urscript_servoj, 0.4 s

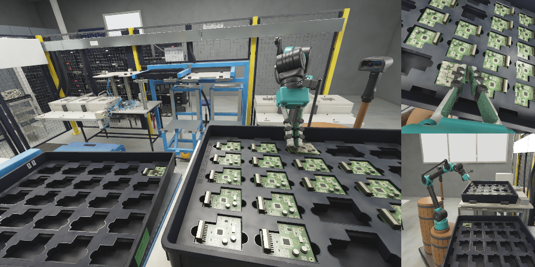R joints -22 -21 66 18 56 -34, 594 188 1316, 42 45 -79, 76 -64 4, 10. Camera 1073 429 1583, -48 -76 -44, -83 56 -6
servoj([-0.3888, -0.3732, 1.1472, 0.3187, 0.9734, -0.5962])
rq_move(233)

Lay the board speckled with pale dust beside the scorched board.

servoj([-0.3626, -0.3377, 1.0830, 0.3331, 0.9804, -0.6210])
rq_move(254)
